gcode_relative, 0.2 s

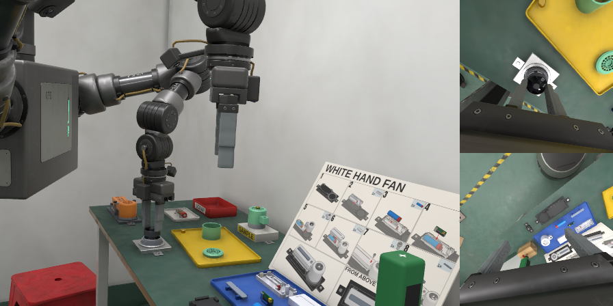R 493 -394 331, 0 0 -100, 0 100 0, 110. L 346 96 65, 1 0 -100, 74 -67 0, 36. Camera 454 -1014 414, 8 99 -13, 100 -7 6

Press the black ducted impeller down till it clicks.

T2 G91 G1 X0.8 Y-0.1 Z6.7
